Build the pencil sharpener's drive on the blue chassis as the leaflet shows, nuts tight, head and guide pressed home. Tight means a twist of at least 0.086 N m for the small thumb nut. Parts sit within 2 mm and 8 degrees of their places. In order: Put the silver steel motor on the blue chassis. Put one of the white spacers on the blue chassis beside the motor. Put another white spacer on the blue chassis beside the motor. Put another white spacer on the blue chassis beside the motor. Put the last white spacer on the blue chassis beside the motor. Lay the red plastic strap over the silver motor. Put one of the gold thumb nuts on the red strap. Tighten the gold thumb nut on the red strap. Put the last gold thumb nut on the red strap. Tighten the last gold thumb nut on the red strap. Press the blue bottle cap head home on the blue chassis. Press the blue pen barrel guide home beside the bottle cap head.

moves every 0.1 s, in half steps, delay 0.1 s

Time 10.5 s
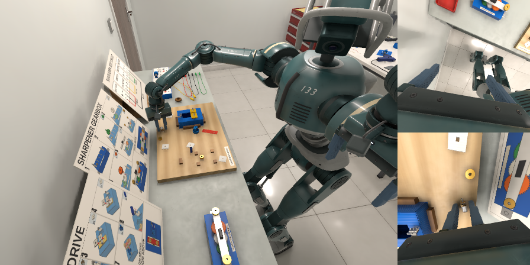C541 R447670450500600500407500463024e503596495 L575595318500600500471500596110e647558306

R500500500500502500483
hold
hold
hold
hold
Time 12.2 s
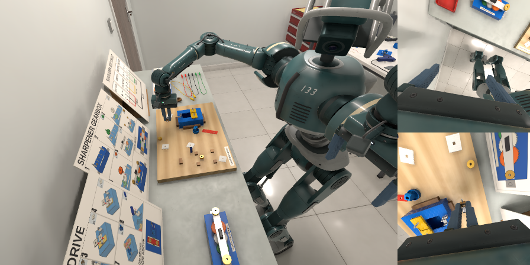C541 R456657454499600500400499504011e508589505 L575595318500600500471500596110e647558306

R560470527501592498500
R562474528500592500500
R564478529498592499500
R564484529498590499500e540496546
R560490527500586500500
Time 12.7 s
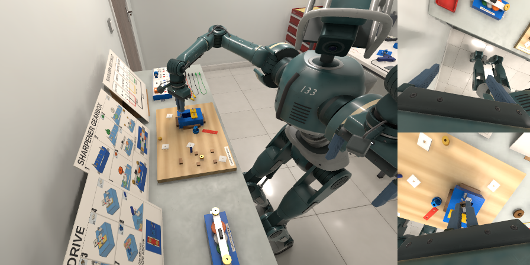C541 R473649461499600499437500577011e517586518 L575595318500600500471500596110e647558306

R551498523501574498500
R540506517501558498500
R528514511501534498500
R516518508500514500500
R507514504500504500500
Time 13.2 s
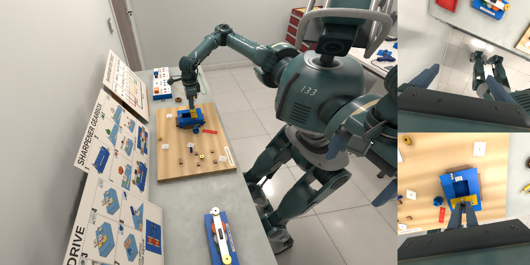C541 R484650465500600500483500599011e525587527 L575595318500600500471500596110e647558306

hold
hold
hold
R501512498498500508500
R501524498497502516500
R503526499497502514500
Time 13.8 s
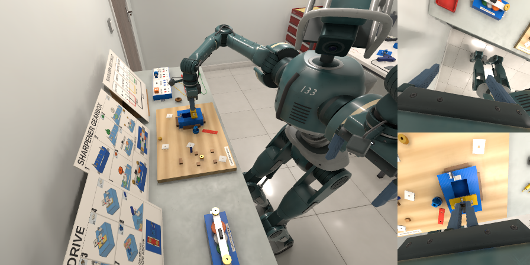C541 R485653465498600500484500599011e526588528 L575595318500600500471500596110e647558306

R501520498497500510500
R501516498
R500512500
R502506501
R502502501501500498500
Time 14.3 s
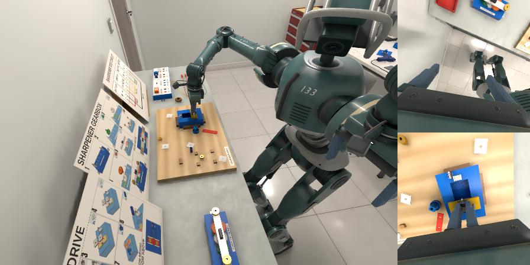C541 R485658465490599498485500599011e528591529 L575595318500600500471500596110e647558306

R502502501502500492500
R502504501502500487500
R500504500503500486500
R500506500503500488500
hold
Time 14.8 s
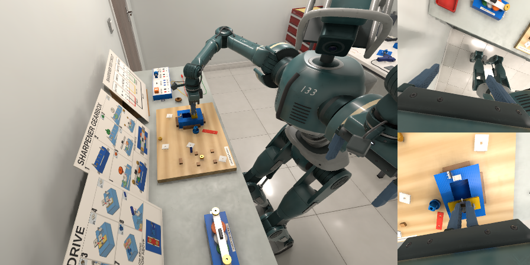C541 R485658465497600499485500599011e526590528 L576595318500600500471500596110e647558306

R500506500501500498500
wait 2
R497500501499500502500
R495494502499500506500
R496494500498500513500
R498496499497500516500e514498511
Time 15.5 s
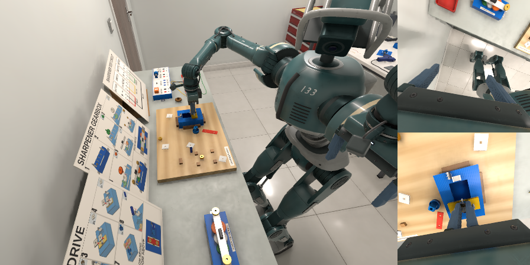C541 R485657465498600500485500599011e526590527 L575596318500600500471500596110e647558306

R498502499
R498506499
R502508501
R504502502501500498500
R503502499503500495500
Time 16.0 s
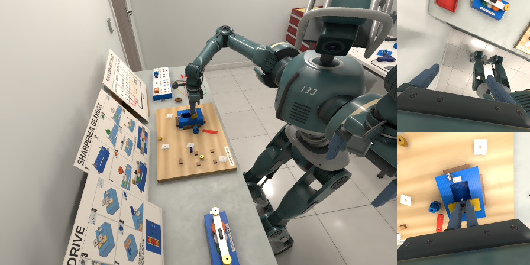C541 R485658465491600498485500599011e528590529 L575596318500600500471500596110e647558306

R500502500503500490500
R498502499503500486500
R498502499502500487500
hold
hold
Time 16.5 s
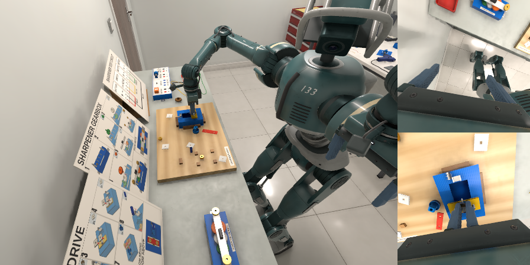C541 R485658465500600500485500599011e525589527 L576595318500600500471500596110e647558306

hold
R502498501498500504500
R502492501498500508500
R502490501498500513500
R501496498497500514500
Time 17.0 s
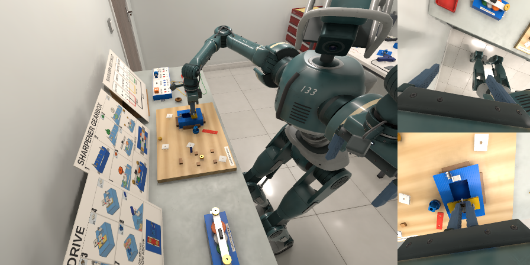C541 R485657465497600499485500599011e526589527 L575596318500600500471500596110e647558306

R500504500497500510500
R500508500
R502508501
R502504501501500498500
R502502501501500494500
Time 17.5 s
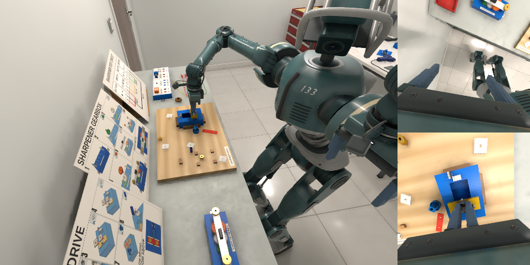C541 R485658465490600498485500599011e528590529 L575595318500600500471500596110e647558306

R500502500503500488500
R500502500503500486500
R500502500501500489500
R500502500501500494500
hold
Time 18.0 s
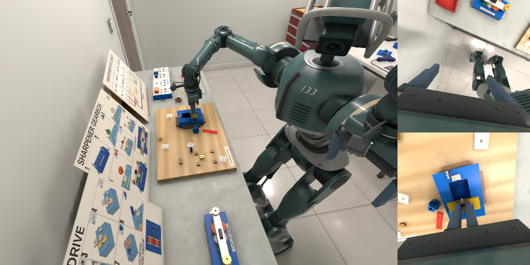C541 R485658465499600499485501599011e525590527 L575596318500600500471500596110e647558306

hold
R500502500500500500510
R500502500500500500504
hold
hold
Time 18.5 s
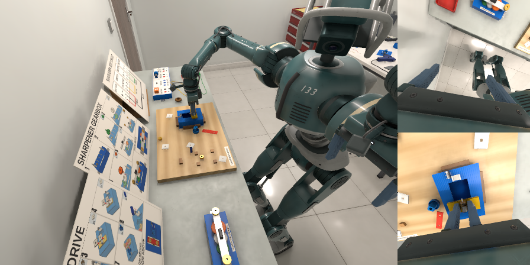C541 R485658465500600500485500599020e525589527 L576595318500600500471500596110e647558306

hold
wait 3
R497478501
R488456505500494500500
R457456515500466500500
R426472524500434500527e486488484
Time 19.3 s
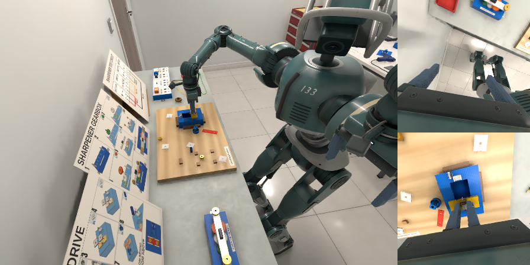C541 R484654466500600500483500599015e525589527 L575595318500600500471500596110e647558306

R409494531500412500500e476490475
R405512531500402500500e472496471
R411530532502398501500e466508465
R417542529501402503500e467514466
R436550522499414502500
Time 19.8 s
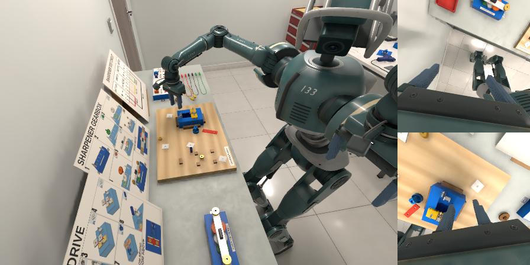C541 R463653474501600500419501559042e519587520 L575595318500600500471500596110e647558306

R457552515499430502500
R478546509499454502500
R489536504502476501500
R496520500
R500506500500498500500
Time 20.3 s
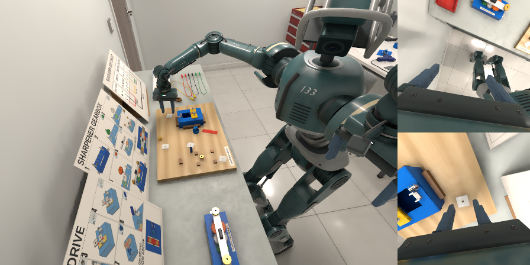C541 R452665478500600500400500509042e514592515 L575595318500600500471500596110e647558306

hold
R500500500
R500502500
R503510499
R505518498500502500500
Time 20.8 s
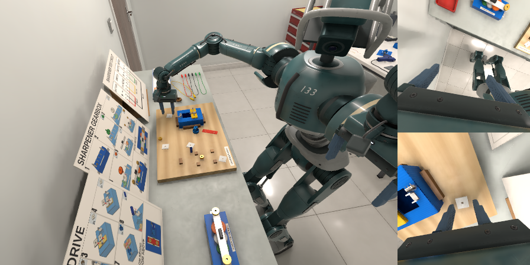C541 R452666478500600500400500508042e514593515 L575595318500600500471500596110e647558306

R504520500
R502518501
hold
hold
hold
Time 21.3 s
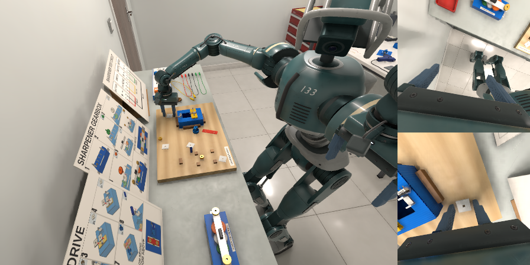C541 R453670478500600500400500509042e513594515 L575595318500600500471500596110e647558306

R500500500500500500481
hold
hold
hold
hold
hold
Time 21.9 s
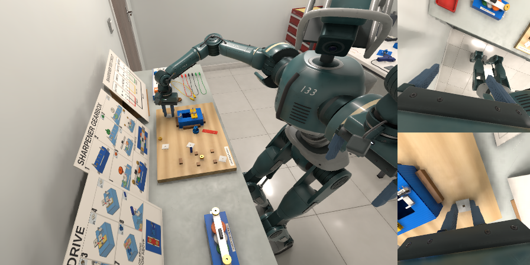C541 R453670477500600500400500509029e513594515 L575595318500600500471500596110e647558306

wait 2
R501476498
R506452496
R524430487500494500500
R544424479500488500500
R567434468500484500500e527472527
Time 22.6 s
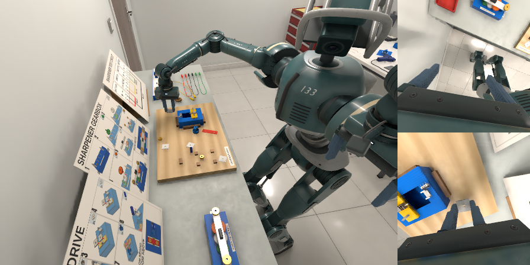C541 R456659476500600500400500506029e515591517 L575595318500600500471500596110e647558306

R582450460500482500500
R591468455501480498500
R591484455499482497500
R581498462499484497500
R567506468499488497500
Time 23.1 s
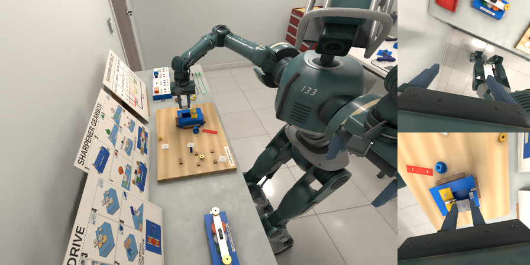C541 R478649465499600500401499490029e522587524 L575596318500600500471500596110e647558306

R546512478499492497500
R528516485
R512512493
hold
hold
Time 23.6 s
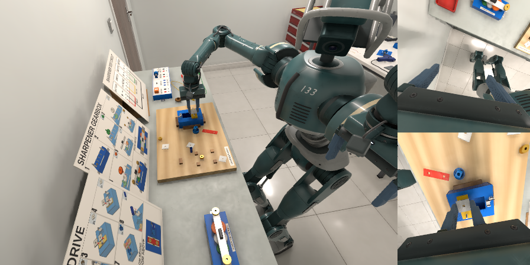C541 R486652460500600499401500485029e523588525 L575595318500600500471500596110e647558306

hold
R502502501
R502504501
R502506501498502499500
R499508502
R499510502
R500510500
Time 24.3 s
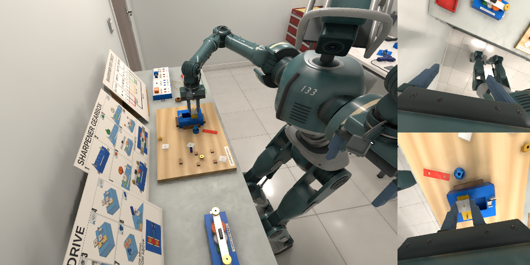C541 R487653460501600499401501486029e523589525 L575595318500600500471500596110e647558306

R501510498
R500510500
R500510500
R500510500
R500510500
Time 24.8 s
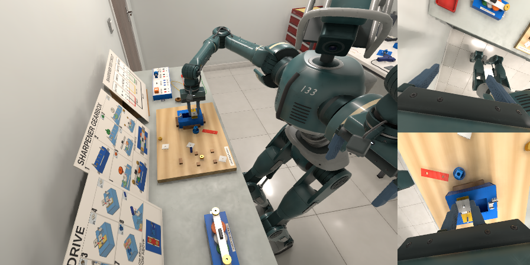C541 R487656460501600499401500486029e523590525 L575595318500600500471500596110e647558306

R500510500
R498508499
hold
R500500500500500500510
hold
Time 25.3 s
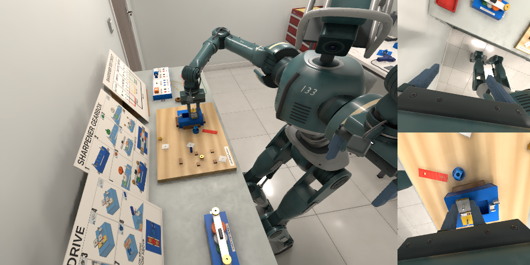C541 R487658460501600499401500486029e523590525 L575595318500600500471500596110e647558306

hold
hold
hold
hold
R499478497
R499460488500502500500e497478492
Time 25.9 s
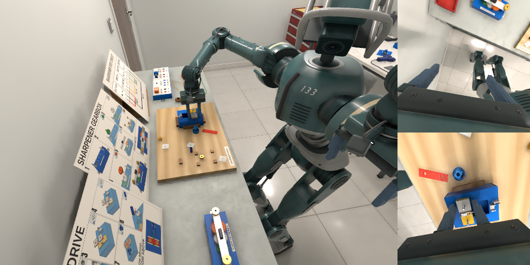C541 R487658460501600499401501486039e523590525 L575595318500600500471500596110e647558306

R497468456500512500500
R494490421502526501503
R490514402502536501500
R490526397500540500500
R492534403500542500500
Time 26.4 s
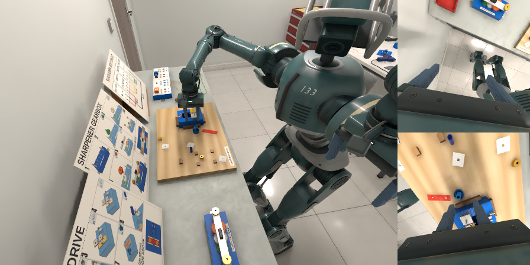C541 R485654443500600500400500506042e514585514 L575595318500600500471500596110e647558306

R493538410499540502500e456500412
R493540423499536502500
R494536439499528502500
R497532461500518500500
R497524479
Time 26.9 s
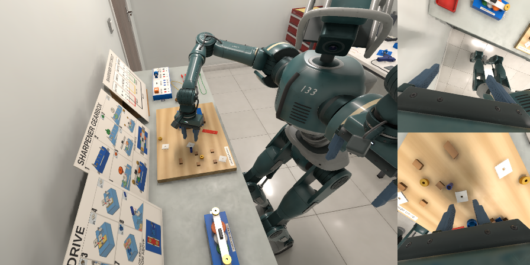C541 R483664423500600500407500537042e503586492 L575596318500600500471500596110e647558306

R500514491
R499504497499500502500
hold
hold
hold
R500510500
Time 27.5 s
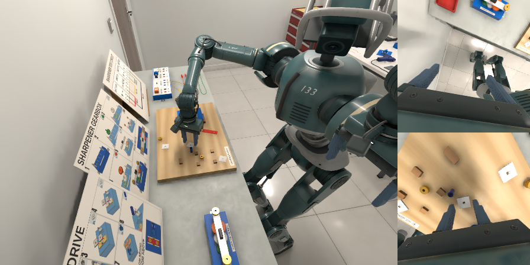C541 R482666421500600500408500539042e502587489 L575595318500600500471500596110e647558306

R498518499500502500500
R498520499
R498514499
hold
R500502500
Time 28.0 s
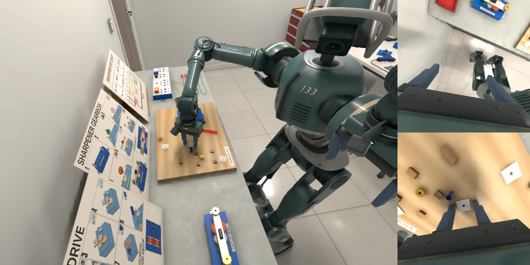C541 R482670421500600500408500539042e501589488 L575595318500600500471500596110e647558306

R500500500500500500481
hold
hold
hold
hold
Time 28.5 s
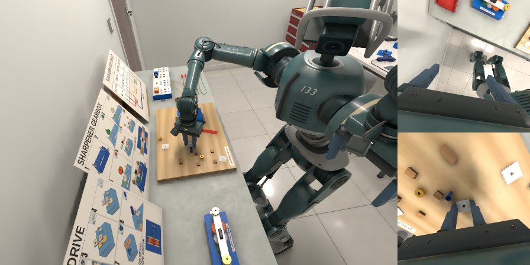C541 R482670421500600500408500539029e501589488 L575595318500600500471500596110e647558306

hold
R502478505
R501456516500498500500
R500444540500490500500
R503444566501482498500
R503448586501474498500
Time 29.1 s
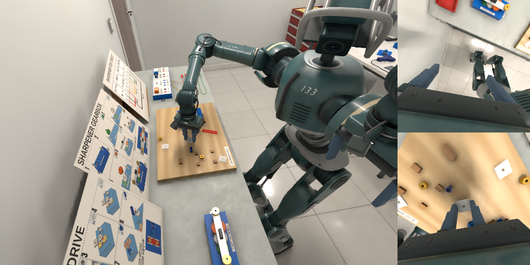C541 R482662425499600500407500537029e503586493 L575596318500600501471500596110e647558306

R503454595500466500500e546486587
R505462598500464500500
R506468601501464498500
R505476600501466498500
R504484597501468498500
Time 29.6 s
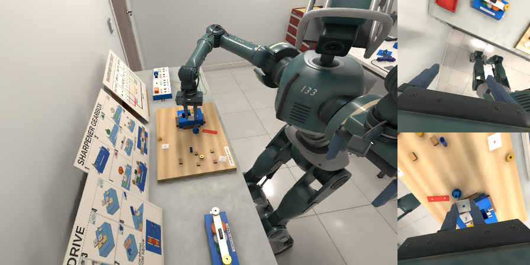C541 R484651450499600499400500508029e516584516 L576595318500600501471500596110e647558306

R503494586503472499500
R502506568503478499500
R500516545500486500500
R499520524
R500514509
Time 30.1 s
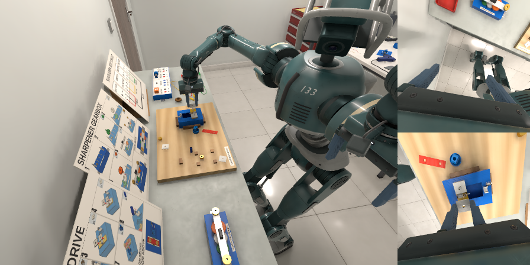C541 R485650470500600499401500485029e529590530 L575595318500600501471500596110e647558306

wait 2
R500500500
hold
R500502500502500501500
R501504498
R501508498
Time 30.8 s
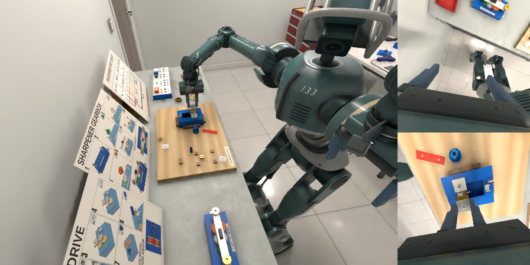C541 R485652471500600499401500485029e530591531 L575595318500600500471500596110e647558306

R500510500
R500510500
R500510500
R500510500
R500510500
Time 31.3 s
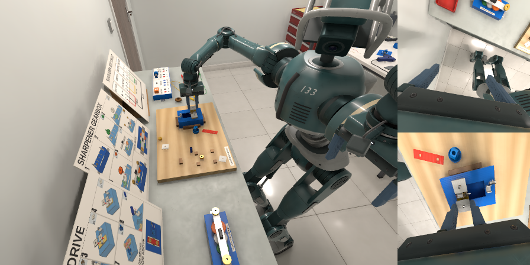C541 R485655471500600500401500485029e529592530 L575595318500600500471500596110e647558306

R500510500
R500510500
R500510500
R500510500
hold
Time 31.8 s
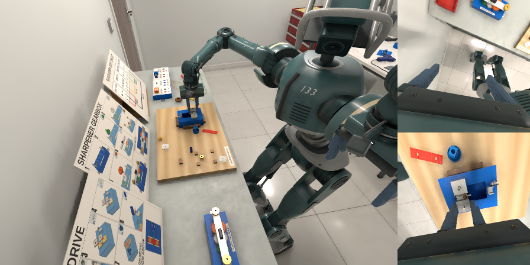C541 R485657471500600500401500485029e529592530 L575595318500600500471500596110e647558306

R500502500500500500510
R500500500500500500509
hold
hold
hold
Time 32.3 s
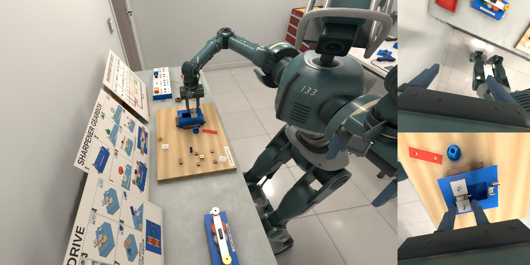C541 R485658471500600500401500485038e529592530 L575595318500600500471500596110e647558306

hold
R499478497e499488497
R495460491e496480494
R479462465500502500500
R462478437500504500504
R451496418500506500500
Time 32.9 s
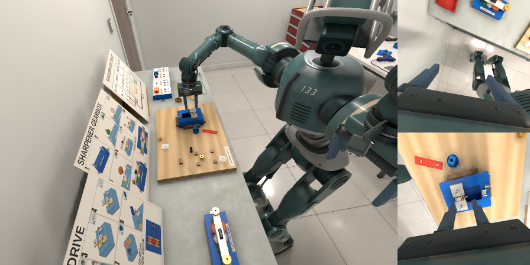C541 R482652466500600500401500486038e527589528 L576595318500600500471500596110e647558306

R449508413500506500500
R449516413500506500500
R449520413500508500500
R446524414499508502500e451500409
R448526415499506502500e458504408
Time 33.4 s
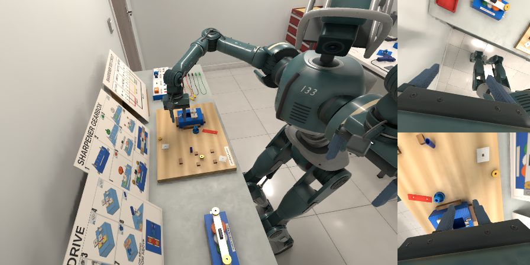C541 R468655443501600500400501492042e509585507 L575595318500600500471500596110e647558306

R451530418499506502500e464514409
R455532424499506502500e471524414
R460532436499506502500e479524425
R469530449
R480526468499502502500
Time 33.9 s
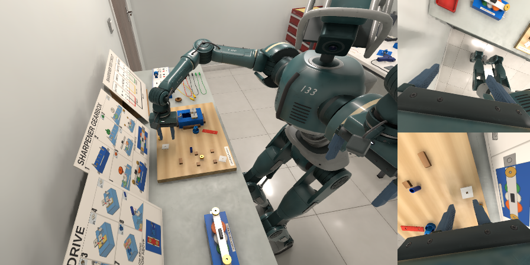C541 R456663424500600500400501498042e500589483 L575595318500600500471500596110e647558306

R488522483
R495514493
hold
hold
hold
hold
